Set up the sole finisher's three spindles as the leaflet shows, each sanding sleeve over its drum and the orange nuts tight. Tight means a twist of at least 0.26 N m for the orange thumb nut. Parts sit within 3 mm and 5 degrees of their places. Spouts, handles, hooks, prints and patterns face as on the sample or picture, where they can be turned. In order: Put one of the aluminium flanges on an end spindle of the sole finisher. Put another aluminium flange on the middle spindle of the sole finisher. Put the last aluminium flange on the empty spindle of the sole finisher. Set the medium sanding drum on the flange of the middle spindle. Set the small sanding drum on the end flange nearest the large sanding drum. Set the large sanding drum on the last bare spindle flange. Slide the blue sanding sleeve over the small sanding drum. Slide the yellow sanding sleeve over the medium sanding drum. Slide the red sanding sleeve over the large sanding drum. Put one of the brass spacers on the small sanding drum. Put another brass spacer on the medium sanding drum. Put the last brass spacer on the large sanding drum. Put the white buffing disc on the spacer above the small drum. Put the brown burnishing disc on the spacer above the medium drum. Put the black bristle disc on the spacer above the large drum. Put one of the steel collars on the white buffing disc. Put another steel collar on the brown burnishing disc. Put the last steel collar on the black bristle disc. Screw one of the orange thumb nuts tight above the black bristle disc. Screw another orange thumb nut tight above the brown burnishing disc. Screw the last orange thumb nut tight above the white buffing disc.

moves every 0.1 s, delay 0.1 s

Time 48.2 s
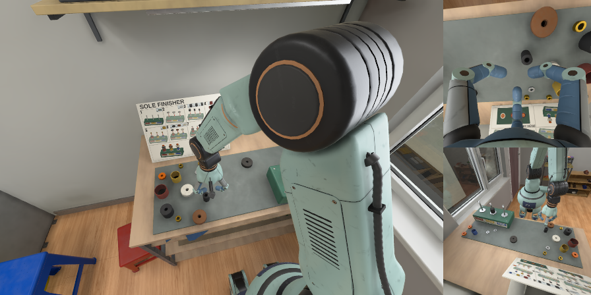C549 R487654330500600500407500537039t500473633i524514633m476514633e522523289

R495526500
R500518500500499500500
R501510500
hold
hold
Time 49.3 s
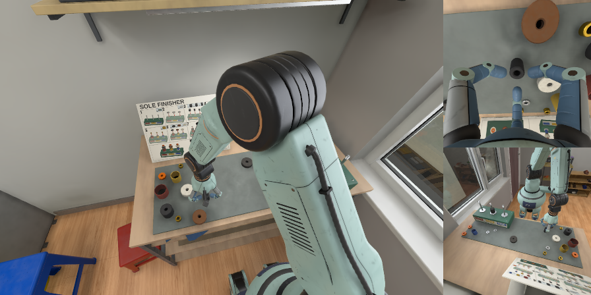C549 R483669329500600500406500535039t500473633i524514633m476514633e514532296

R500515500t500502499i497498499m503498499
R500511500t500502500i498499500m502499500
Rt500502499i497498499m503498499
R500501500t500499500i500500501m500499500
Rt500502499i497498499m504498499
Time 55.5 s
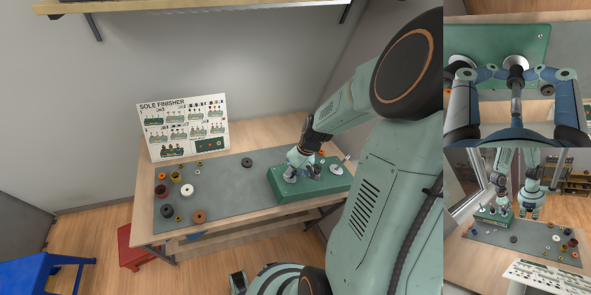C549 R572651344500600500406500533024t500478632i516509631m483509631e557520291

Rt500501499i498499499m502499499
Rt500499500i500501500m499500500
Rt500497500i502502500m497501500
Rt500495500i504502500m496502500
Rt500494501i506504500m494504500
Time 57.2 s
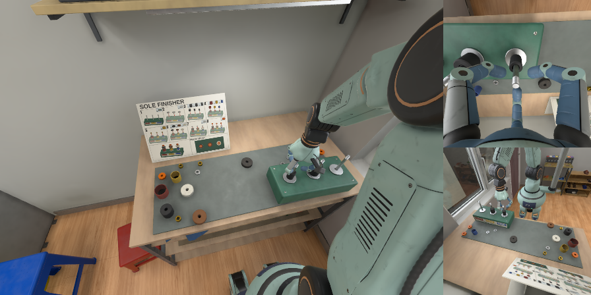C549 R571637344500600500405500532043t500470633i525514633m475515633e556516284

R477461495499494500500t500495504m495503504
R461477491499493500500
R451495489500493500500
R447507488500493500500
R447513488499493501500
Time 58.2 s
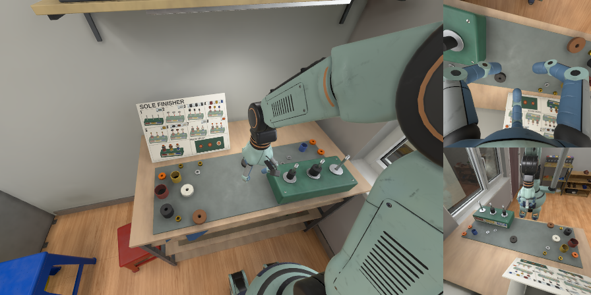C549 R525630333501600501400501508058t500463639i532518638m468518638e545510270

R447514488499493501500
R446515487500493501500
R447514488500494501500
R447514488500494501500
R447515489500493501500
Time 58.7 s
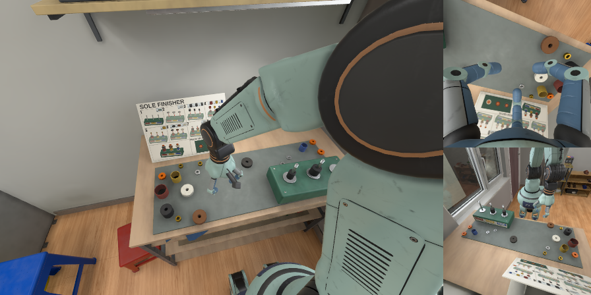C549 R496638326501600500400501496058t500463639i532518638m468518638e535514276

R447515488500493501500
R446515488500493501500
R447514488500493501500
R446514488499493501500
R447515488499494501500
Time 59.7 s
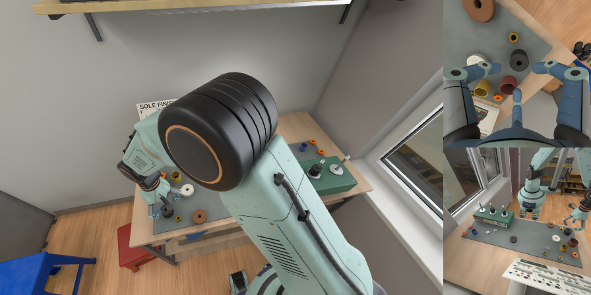C549 R445657314501600500404501471058t500463639i532518638m468518638e500533284

R499520500
R500510500
R501504500
hold
hold
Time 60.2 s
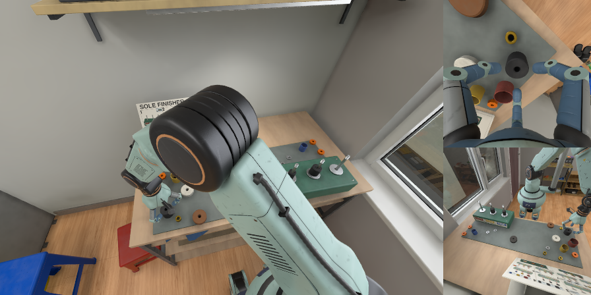C549 R444664314500600500405500468058t500463639i532518638m468518638e496538286

hold
R500506500
R500513500
R500519500
R500521500t500502498i498499497m502499497
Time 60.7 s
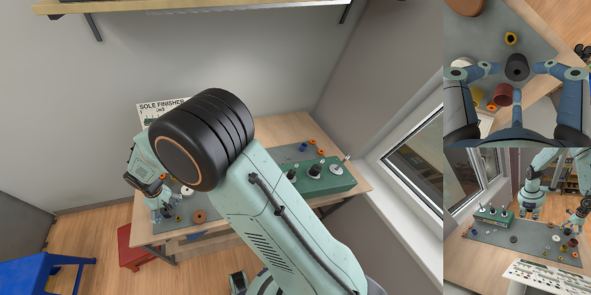C549 R444668314500600500405500468058t500463639i532518638m468518638e495539287

R500518500501500501500t500503499i497499499m503498499
R500513499t500505498i494497498m506496498
R500506500t500501499i499500500m501499500
R500502500t500502499i496498498m504498498
Rt500504499i493496497m507497497
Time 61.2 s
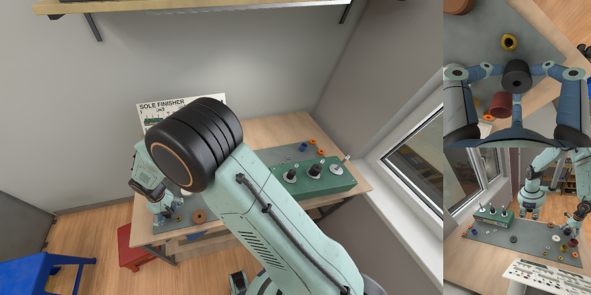C549 R443675314500600501405500468050t500467637i528516636m472516636e492544289

Rt500501497i498499496m501499496
Rt500502496i504502500m497502500
Rt500500499i501500500m499501500
Rt500503500i496497499m504498499
Rt500506498i490494495m509495495
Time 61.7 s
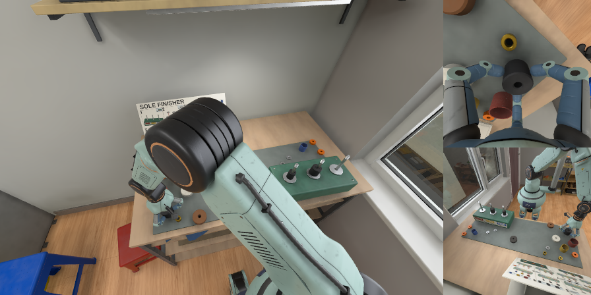C549 R444675314499600501405500468048t500468634i528516635m473516635e492544289

hold
Rt500509495i491494494m509495494
hold
Rt500508496
R500498500m508496496
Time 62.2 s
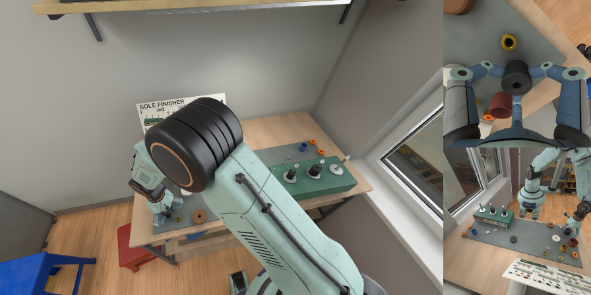C549 R443675314499600501405500468042t500470633i525514633m476514632e492544289

R500490500
R502481500
R511473502500502500500
R521468505499505500500
R534470508499506499500
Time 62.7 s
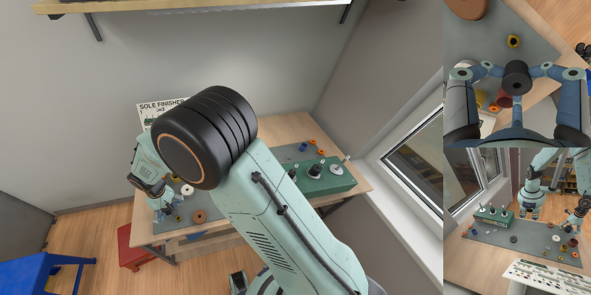C549 R447666314499600501405500470042t500471633i525514633m476514632e496539287

R545476510500506499500
R550480511500506500500
R552481511500506500500
R552482511500505499500m507495497
R552483511500505499500
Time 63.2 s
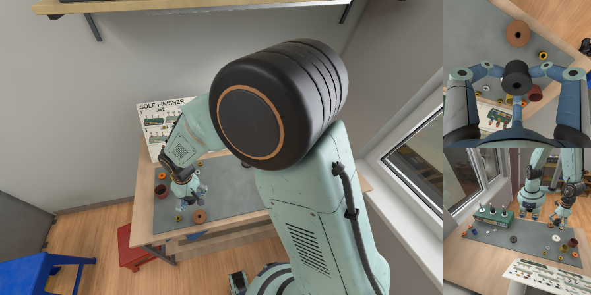C549 R472654320499600500402499481042t500471633i525514633m476514632e514525285

R551483511499506499500
R551482511499506499500
R551482511500506499500
R552483511500505499500
R552483511500505499500
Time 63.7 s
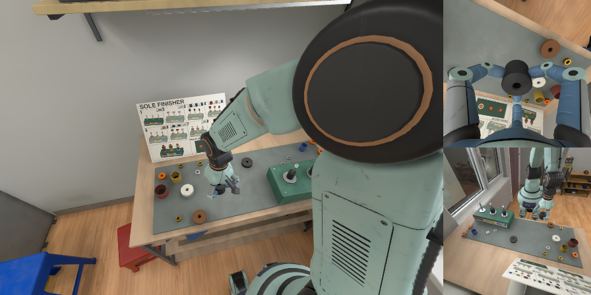C549 R500644326499600500400499492042t500471633i525514632m476514632e531516280

R551483511500506499500
R551482512500506499500
R552482512500506499500
R551483512500506499500
R552482512500506499500
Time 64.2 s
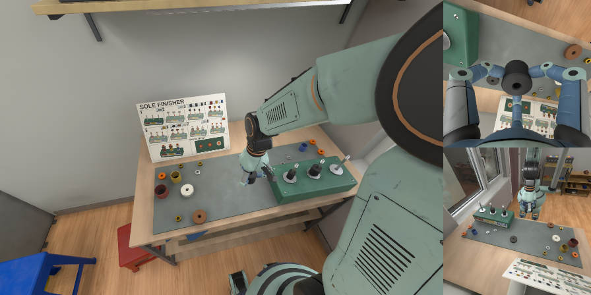C549 R528635332499600500400499503042t500471633i525514632m476514632e544511273

R551483512500505499500
R553482512500505499500
R553482512500506499500
R553482513500506499500
R552483513500506499500
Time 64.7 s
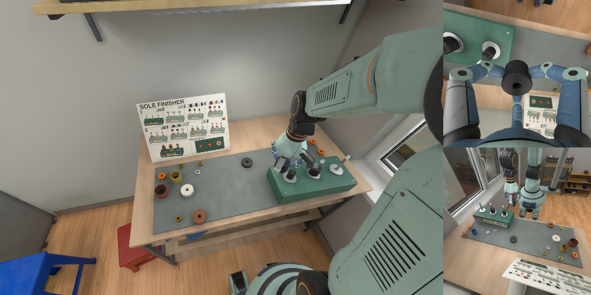C549 R557625338499600500401499513042t500471633i525514632m476514632e550510269

R552484513500506499500
R554486513500506499500
R554489513500505499500
R555493513500505499500
R555497513500506499500
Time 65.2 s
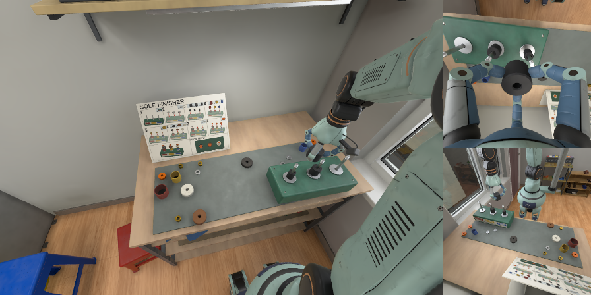C549 R585617345499600500403499523042t500471633i525514632m476514632e556511274

R555499513500506499500
R555500513500506499500
R555501512500506499500
R553503512500505499500
R542509509500505499500
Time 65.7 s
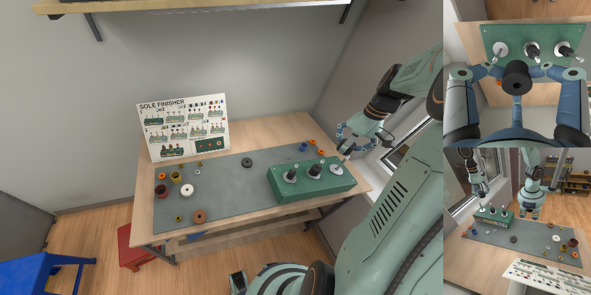C549 R615617352499600499406499534042t500471633i525514632m476514632e569518285

R529515506501505499500
R515517504501504499500
R504515501
R499510500
R499505500
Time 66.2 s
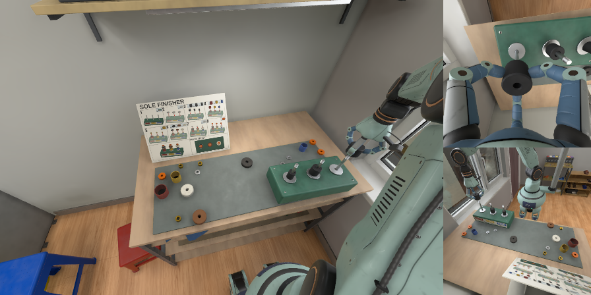C549 R626625354500600500408500540042t500471633i525514632m476514632e578524292

R500502500
hold
hold
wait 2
R499505501
R499510501
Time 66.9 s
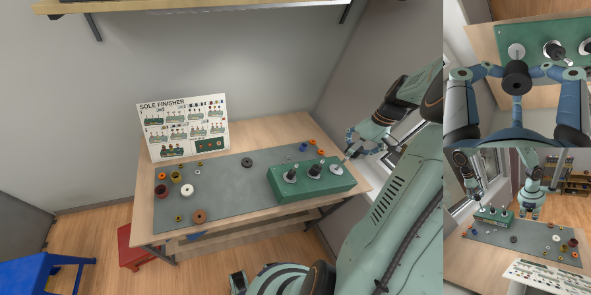C549 R626626354500600500408500540042t500471633i525514632m476514632e578524292

R499511501
R500510501
R500512500
R500516500
R500523500
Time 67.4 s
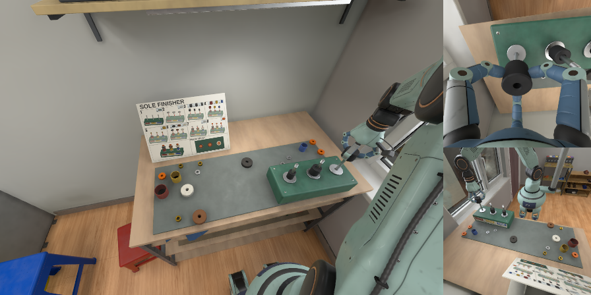C549 R626632354500600500408500540042t500470633i525514632m476514632e579526294

R500529500
R500530500
R500530500
R500527500
R500522500
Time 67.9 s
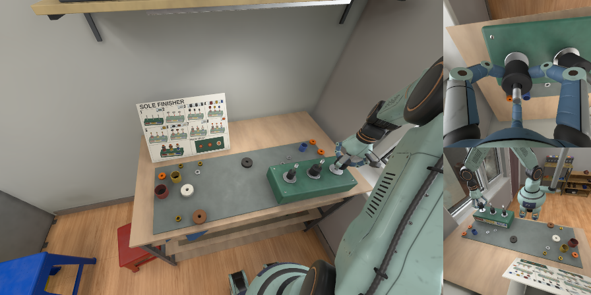C549 R626647354500600500408500540042t500470633i525514632m476514632e583531299

R500515500
R500509500t500506497i494496498m505496498
R500504500t500502499i498499499m502499499
R500502500t500499500i501500500m499501500
Rt500497500i503502500m497502500
Rt500495503i504502503m496502503
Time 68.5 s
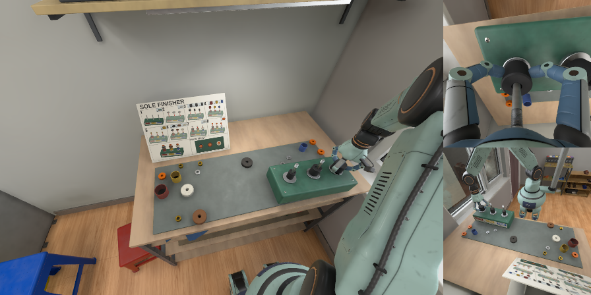C549 R626653354500600501408500540043t500470633i525515632m475514632e585535302

Rt500493505i507504507m492504507
Rt500495505m494503507
Rt500498503i503502504m497502504
Rt500501501i500500501
hold
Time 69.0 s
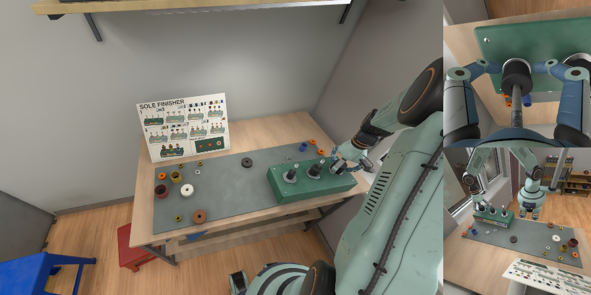C549 R626653354500600500408500540059t500463638i533519639m467518639e585535302

Ri499500499
Rt500499500
hold
hold
R500491500
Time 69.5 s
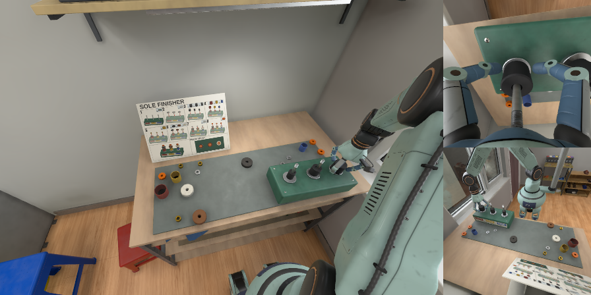C549 R626653354500600500408500540058t500463638i532519638m468518639e584535302

R500481500
R499471501
R498466505t500502498i496497494m504498494
R494469517t500505494
R490479531499499500500i496497496m504498495
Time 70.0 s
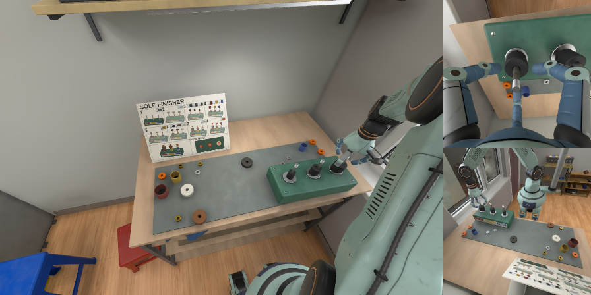C549 R625640356500600501408500540054t500464637i529517635m470517636e582530298

R488497540i498499499m503498498
R486513544500499500500t500501499
R486521544t500501500
R486522543501499500500t500501502i498499499m501499499
R486522543i495497498m504497498
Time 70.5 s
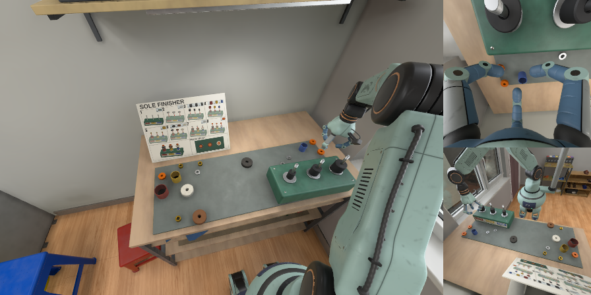C549 R618643378500600499408501539046t500468633i527515633m474515633e580539309

R486523543501499500500t500500501i499499500m501500500
R486527541t500502498i496498498m504498498
R488530536501499500500t500501498i502501501m498502501
R492532524t500501499m498501501
R497531512501499500500i503502501
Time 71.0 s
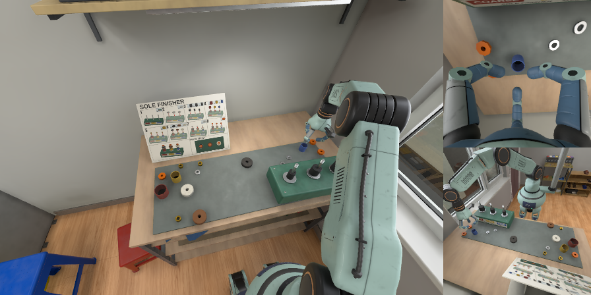C549 R611657399500600500407500537041t500470632i524514632m476514631e580560323

R500525504
R500518500
R500509500
R500503500500500500500
hold
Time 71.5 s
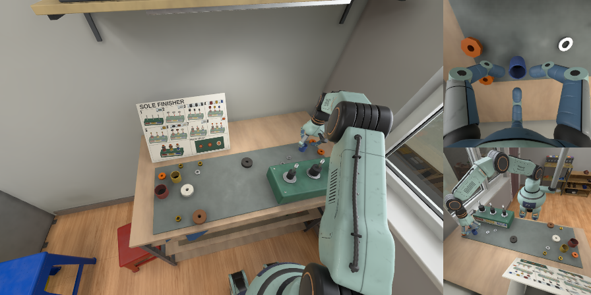C549 R610667401500600500407500536044t500470633i526515632m474515633e580569327

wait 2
R499504500500498500500
R498510500500497500500
R499514500
R500514500t500502500
R500513500t500504499i497498499m503498499
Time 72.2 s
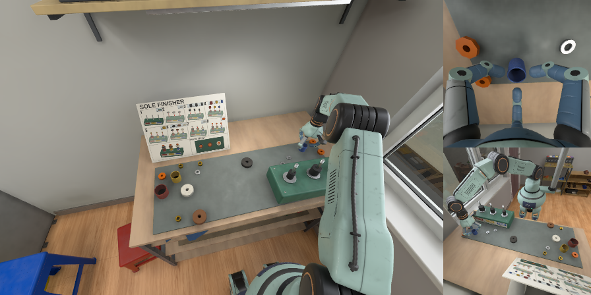C549 R610671401500600500406500534044t500470633i526515632m474515633e580571328

R500509500t500502500i498499500m502499500
R500505500t500502499i497498499m503498499
Rt500499500i499500500m500500501
hold
Rt500504501i497498501m504498501
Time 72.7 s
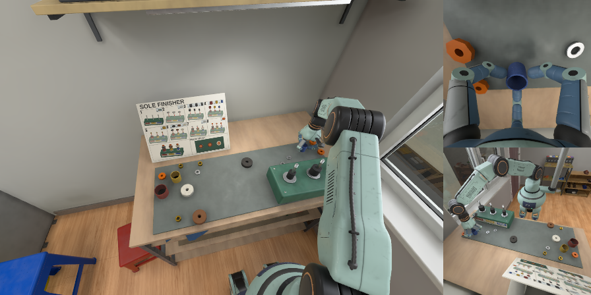C549 R610675401500600500406500534039t500473632i524514632m476513632e581574328

hold
Ri496498500m505497499
Rt500504500i496497500m505497499
Rt500499499i499499499m502499499
Rt500501498i496498498m504498498
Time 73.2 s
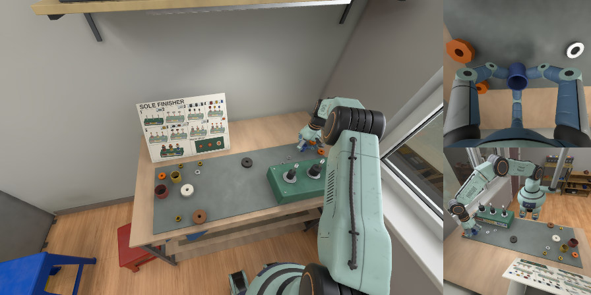C549 R610675401500600500406500534031t500477633i521512633m480511633e581574328

Rt500503497i493496496m507496496
Rt500505497i493496496m507496495
Rm507496496
Rt500504498
hold
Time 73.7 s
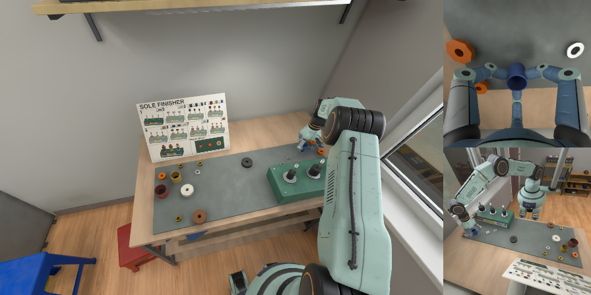C549 R610675401500600500406500534030t500476632i520511632m481511632e581574328

hold
R500490500
R499479499
R496469494
R491464487
R485461478
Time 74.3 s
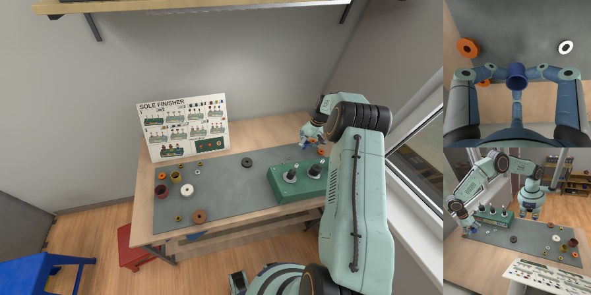C549 R609667400500600500406500534030t500476632i520511632m481511632e580567326

R480461471
R477461466
R476463465
R476464464
R476463464
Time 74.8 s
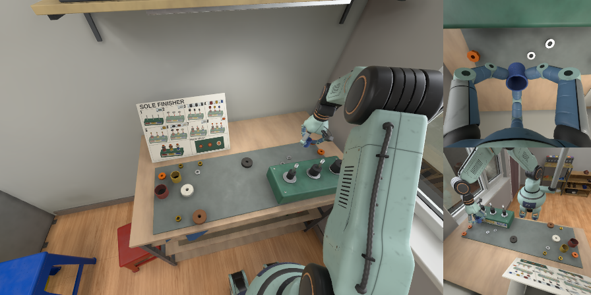C549 R599646384500600501406500534030t500476632i520511632m481511632e571541313

R476463464
R475464465
R475464465
R476464465
R476464464
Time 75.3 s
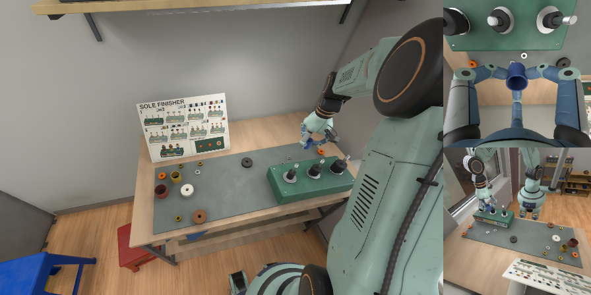C549 R586627365500600501406500534030t500476632i520511632m481511632e561521293

R476466464
R476481465499499501500
R478500468
R486525479m505496497
R494544492499500500500
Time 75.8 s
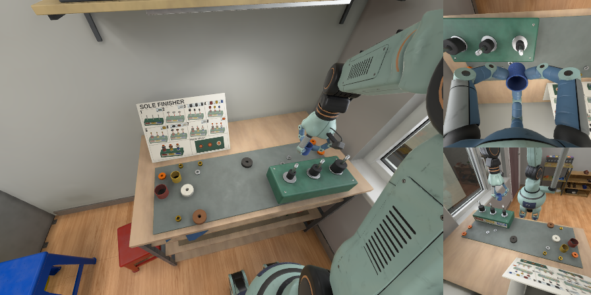C549 R573615346500600501406500533030t500476632i520511632m481511632e553510272

R499547499
R500539500
R500528499
R500518500
R500510500
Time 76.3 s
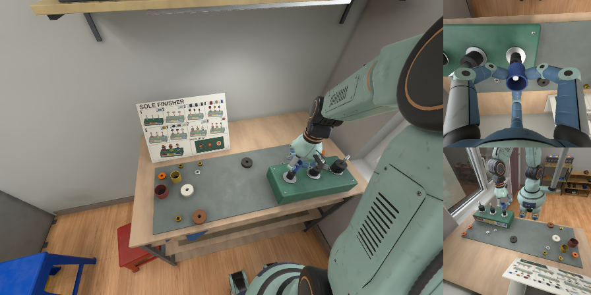C549 R571635344500600500406500533030t500476632i520511632m481510632e555514281

R500505500
hold
R500501500
hold
hold
hold
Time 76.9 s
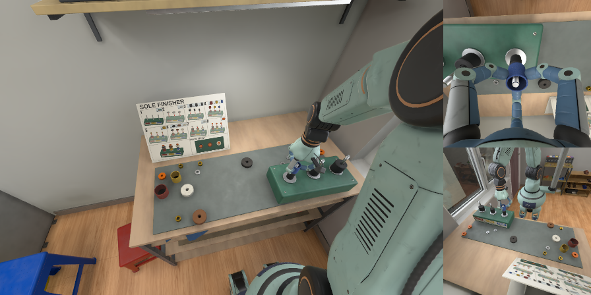C549 R571639344500600500406500533030t500476632i520511632m481510632e556515284

R501503500t500507497i490494493m510495494
R502507501t500508496i488493492m512493493
R501509501
R500509500t500508496
R500512500
R500514500
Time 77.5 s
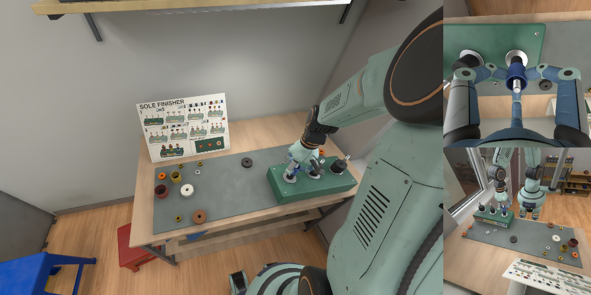C549 R572642344500600500406500533029t500477632i519510631m481510632e556517286

R500518500
R500520500
R500519500
R500516500
R500513499
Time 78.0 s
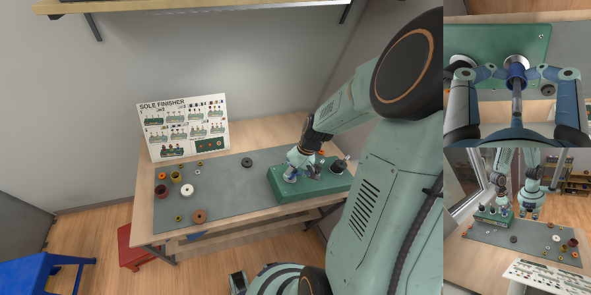C549 R572650344500600500406500533029t500477632i520510631m481510632e558520292

R500510499
hold
hold
R500506500i488494494m513494493
hold
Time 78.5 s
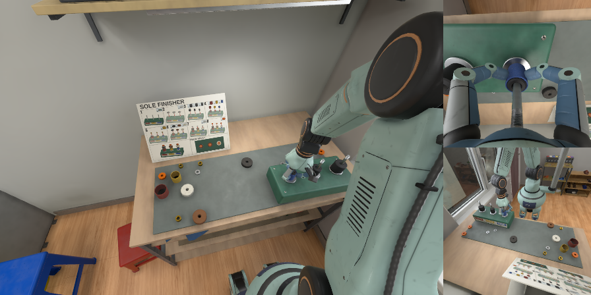C549 R572653344500600500406500533029t500477631i520510630m481510631e558521294

hold
hold
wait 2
R500508499
R500509499
hold
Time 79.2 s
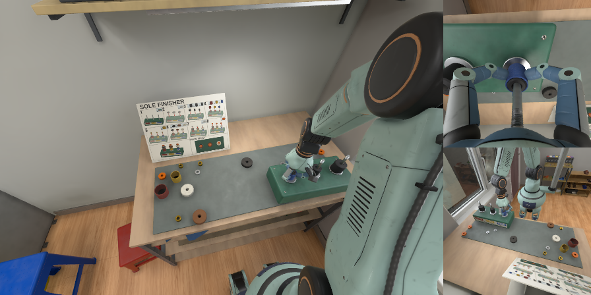C549 R572653345500600501406500533029t500477631i520511630m481510631e558521294

Rt500506498i491495496m510495496
R500504499t500502499i496498499m504498499
R500500499t500499500i501500500m499500500
R500499499t500497500i503501500m498501500
Rt500495501i504502500m496502500
Rm497502500
